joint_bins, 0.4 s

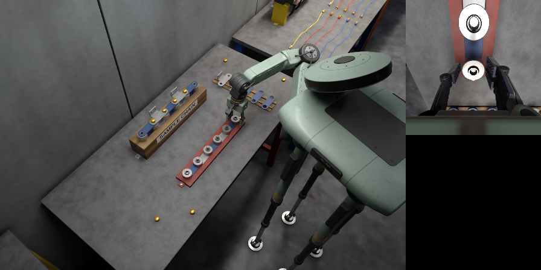R joints 54 106 -71 141 -65 90 -19, 491 99 41, 0 -1 -100, 95 31 0, 54. Torso joints 597. Base. Camera -203 782 1259, 47 -33 -81, -58 -82 0

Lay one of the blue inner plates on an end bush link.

129 130 136 125 135 132 126 118 128 128 128 128
